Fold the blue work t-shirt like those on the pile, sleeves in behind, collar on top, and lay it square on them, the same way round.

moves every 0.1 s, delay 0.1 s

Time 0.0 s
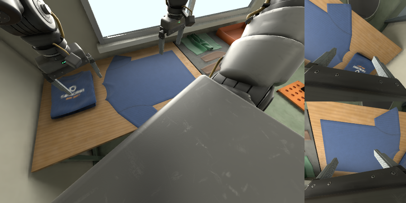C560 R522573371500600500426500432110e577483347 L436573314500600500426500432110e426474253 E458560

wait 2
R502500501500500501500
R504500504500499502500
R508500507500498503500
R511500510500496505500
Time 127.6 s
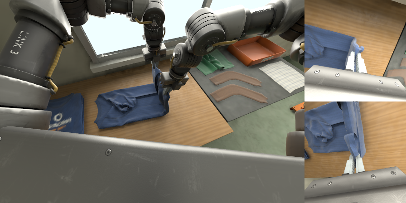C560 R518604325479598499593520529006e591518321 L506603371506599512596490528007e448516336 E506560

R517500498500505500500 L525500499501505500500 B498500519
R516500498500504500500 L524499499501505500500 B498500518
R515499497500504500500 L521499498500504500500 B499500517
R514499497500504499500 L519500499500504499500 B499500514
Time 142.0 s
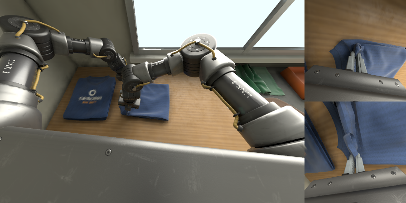C560 R462642321474596507596527491006e536550323 L465642368526596507596475487007e402543334 E506560

R498504500e497500499
L500501500
hold
R500499500500500501500
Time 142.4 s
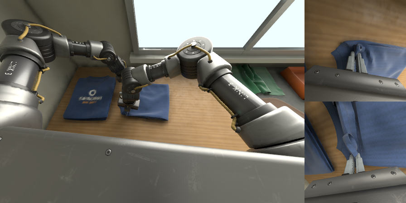C560 R461644321474596508596527491006e534551323 L464644368526596507596475487007e402545334 E506560

R500500500
hold
R502496499 L502496500
R505489499 L505490499
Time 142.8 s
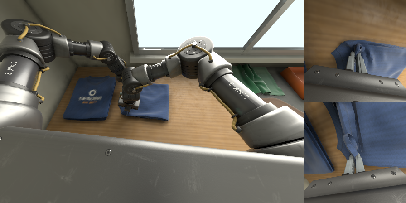C560 R461644321473596508596528491006e535551323 L464644368526596507596475487007e402545334 E506560

R510479499 L510479499
R516469498 L516468498
R521461498 L521460498
R523459497 L524459497
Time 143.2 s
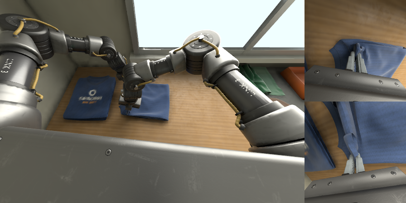C560 R465637320473596508596528491006e539546324 L467637368526596507596475487006e403541334 E506560

R524461497 L525461497
R525464497500500499500 L525464497
R526466497499500498500 L526466497499500500500e518476502
R527468497498500497500 L528468497e522476502
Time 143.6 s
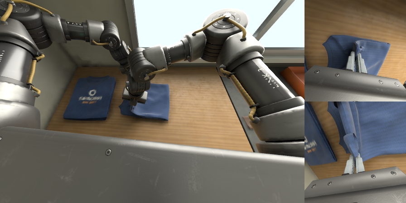C560 R474622319473596508596528491006e548535326 L476622367526596507596475487006e408532336 E506560

R529469497498500497500 L530469496498500500500
R531469496498500497500e524470496 L531469496498500500500
R531470496498500496500 L532469497498500500500
R530471497498500496500 L531471497498500500500
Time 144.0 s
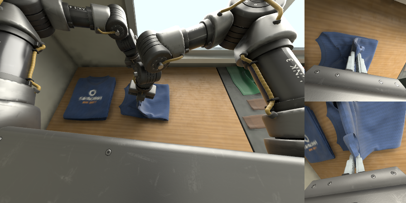C560 R484610318476597506597524491006e558524326 L488610365526597505596475488006e417523336 E506560

R529472497498500496500 L531471496498500500500
R528473497498500496500 L529472497
R529474497498500496500 L530472497499500500500
R528474496498500496500 L529473496499500500500
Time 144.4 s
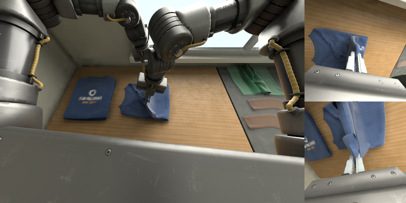C560 R496599317481598504598519490006e567514323 L499599364525597503596475488006e427517336 E506560

R527475496498500496500 L529473496499500500500
R527476497498500496500 L529475497499500500500
R526480497498500496500 L528478497499500500500
R527484497498500496500 L528483497499500500500
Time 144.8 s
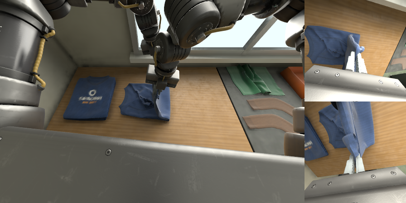C560 R506589316486599502598514490006e576507320 L510589363525597502596475489006e438511335 E506560

R527489497498500496500 L528488497499500500500
R529493497499500497500e520487489 L530491497499500500500
R529496497499500497500e520482486 L531494497
R530496496499500497500e520482485 L532495496
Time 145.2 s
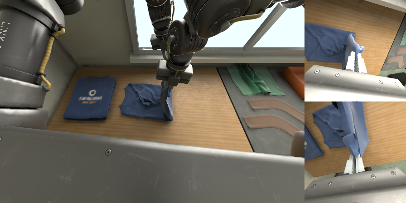C560 R517585315490600500599509490006e584502316 L521584362525597500596475489006e449509333 E506560

R527497496499500497500 L528497496500500500500
R521498497499500498500 L521497497
R513499499499500498500 L513499499
hold
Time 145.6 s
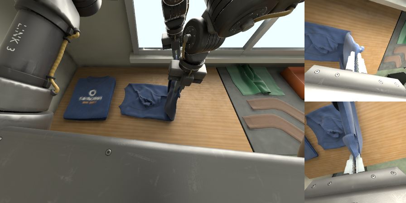C560 R527584314494600499599506490006e591498312 L532582361525597500596475489006e460509331 E506560

hold
hold
hold
hold
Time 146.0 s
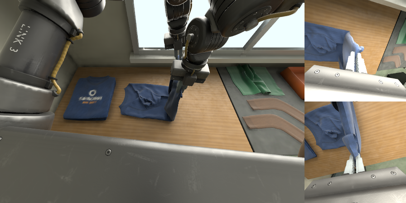C560 R529584314495600498599505490006e592498312 L534582361525597500596475489006e462509330 E506560

hold
hold
hold
hold
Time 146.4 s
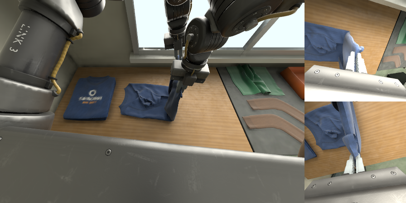C560 R529584314495600499599505490006e592498312 L534582361525597500596475489006e461509330 E506560

hold
hold
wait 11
R493502500501500501500 L492502501
R484504501501500503500 L483505502
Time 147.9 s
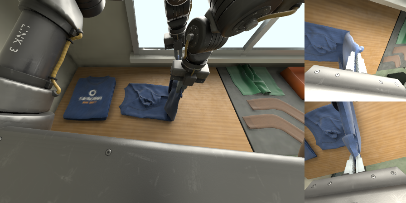C560 R528584314495600499599505490006e592498312 L533582361525597500596475489006e461509330 E506560

R474508503502500504500 L472508503501500500500
R467510504502500505500 L466511504
R466513504502500505500 L464514504502500499500
R467515503502500506500 L466517503e465506507
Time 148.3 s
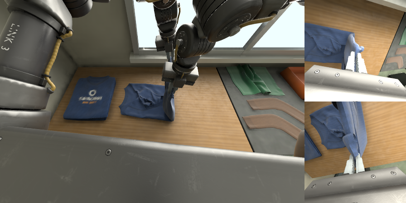C560 R519587315489599501599511490006e587500315 L523586362525597501596475489006e452510333 E506560

R471518503502500505500 L469519503501500500500
R473520503502500505500 L471521502501500501500
R475522503502500504500 L474523502502500500500
R477524502502500503500e479516509 L476526502
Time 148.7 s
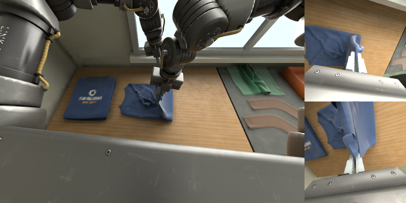C560 R507594316483598503598517490006e578507319 L511593363525597503596475489006e440513335 E506560

R479526502502500502500 L478527503
R481525501502500502500 L480527502501500500500
R486521501502500502500 L484522501
R491515501501500502500 L490516500
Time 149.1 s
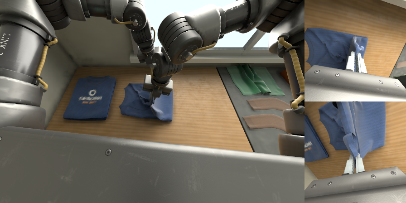C560 R499603317480598505597520491006e571513323 L503603364525597505596475488006e431519337 E506560

R496508500 L495508500
hold
hold
hold
hold
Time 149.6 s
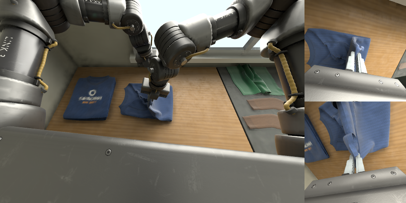C560 R498606317479598506597522491006e568517324 L501606364526597505596475488006e428522338 E506560

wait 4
R495506501 L495506501501500500500
R489513501 L489513501
R481523502501500500500 L481523502501500500500
R475530503 L474530503
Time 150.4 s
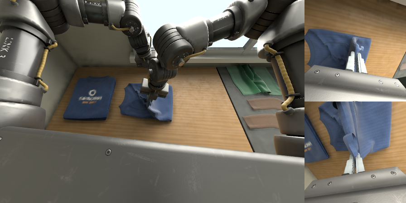C560 R497608317479598506597522491006e566519325 L500608364525597506596475488006e427523338 E506560

R472535503 L472536503501500499500
R473536503 L473536503
R476536502 L475536502501500500500e483522500
R479535502501500500500 L478535502e487520500
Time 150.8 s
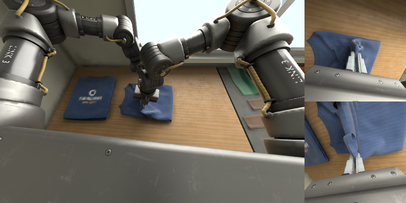C560 R486621318479598506597521491006e556529326 L490621365526596507596475488006e419531338 E506560

R482533502501501499500 L481533502e488518499
R483530501 L484530502
R486526501500500498500e481519497 L486526501
R489520501e484511497 L490521501
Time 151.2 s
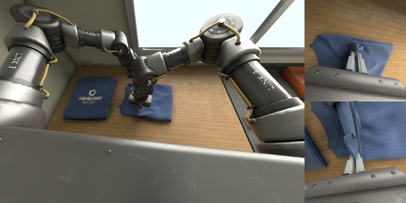C560 R479633319480598507597520490006e546539326 L482633366526596507596475487006e414538338 E506560

R493518501500500499500 L492519500
R494517500 L494516500
R495511500500500499500 L495511501
R496508500 L497508500
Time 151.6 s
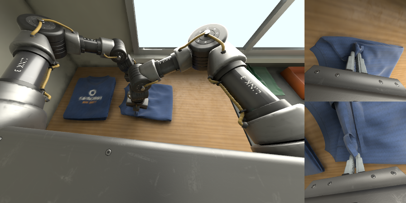C560 R475642320482598507598519491006e541545325 L478642367526596507596475487006e413544338 E506560

L498504500
R500502500
hold
hold
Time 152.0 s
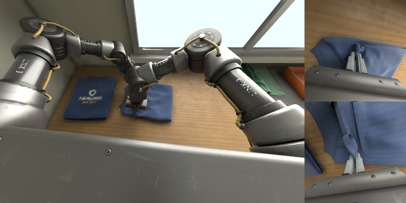C560 R474644319483598507598518491006e539546325 L478644367526596507596475487007e412545338 E506560

hold
R499500500500500500505
R499500500500500500512 L499501500500500500512
R498500500500500501500 L498501500500500501500
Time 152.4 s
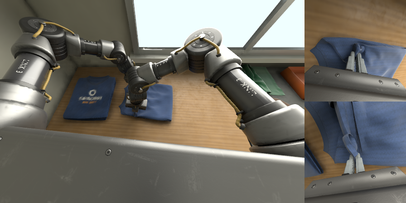C560 R474644319483598507598518491012e539546325 L477644367526596507596475487007e412545338 E506560

R498500500500500501508 L497501500500500502519
R497499500500500501500 L497500500500500502500
R495499501500500502500 L496499500500500502500
R491500501501500503500 L491499501500500503500
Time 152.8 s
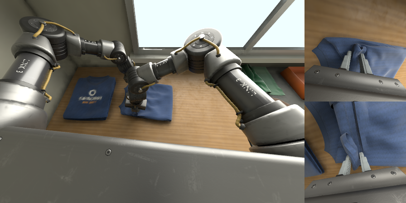C560 R473644319482598507598519491026e539547324 L476644367524597507597477487026e412545338 E506560

R488500501501500504500 L487499501501499504500
R484500501501500505500 L484500502501499505500
R481500502500500506500 L482500502501499505500
R481500502500500506500 L481500503501500506500
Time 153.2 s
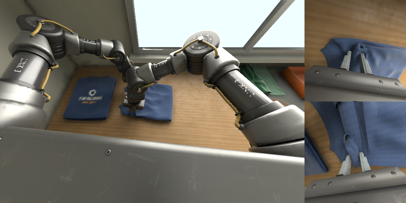C560 R468644320476597508597524491026e539548324 L471644367518598508598483488026e412543338 E506560

R483499502501500505500 L482499502500500506500
R485498501501500505500 L484499501500500506500
R486498501501499505500 L485498501500499505500
R488498501500500505500 L487498501501499505500
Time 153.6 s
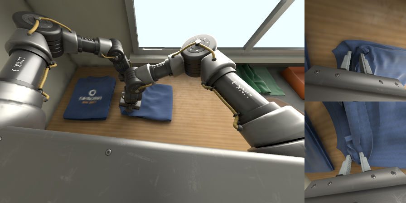C560 R462643321470595508595531491026e537550324 L465644368511599509599490488026e411542337 E506560

R490497501500500504503 L490496502501499505504
R493492501500500503500 L494492501501500504500
R496486501 L496487500500500504500
R498480500501500501500 L497481499500500503500
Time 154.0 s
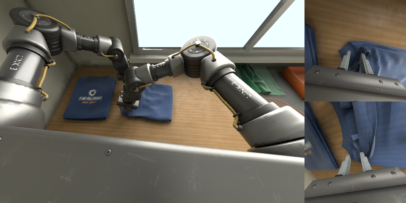C560 R458641321465593508593535492029e538551324 L461641368505599510599496489030e412540337 E506560

R498477499501500501505 L498477500500500503504
R499479500500500501500e503483502 L499478500
R500484500 L499483500500500502500
R500491500 L500491500
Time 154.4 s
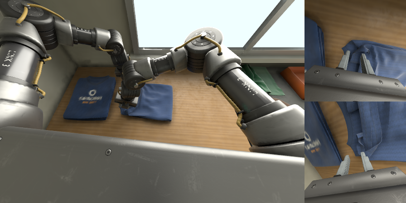C560 R457634321464593509593537492034e538546324 L460634368502599510599499489034e412534337 E506560

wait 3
R500500500
hold
hold
E510491
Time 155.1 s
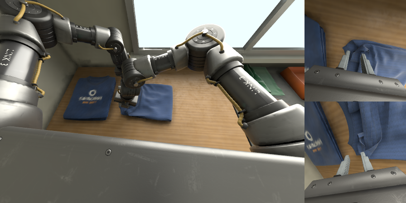C560 R457632321464593508593537492034e538544324 L460632368501600510599500489034e412533337 E506560

E534472
E568445
E602418
E628396
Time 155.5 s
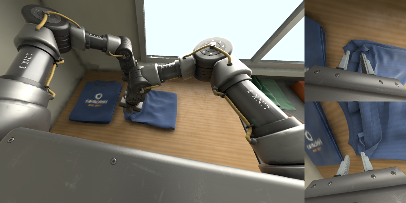C555 R467634324465593512591537482034e548545318 L475634370502600510598500478034e424534344 E512555

E644384
E645383
E632393
E605415
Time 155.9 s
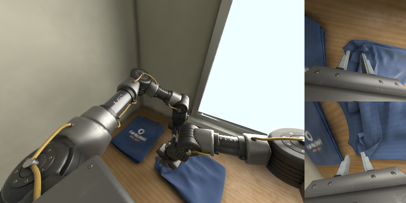C529 R520643321477593529568537436034e586555273 L552643357507600507571500430034e495543361 E544529

E569444
hold
hold
hold
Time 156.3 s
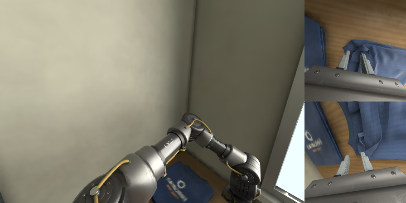C512 R553650306489593535540537416034e597562238 L595650328509600504541500409034e544551353 E565512

hold
hold
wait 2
E489509
E465528
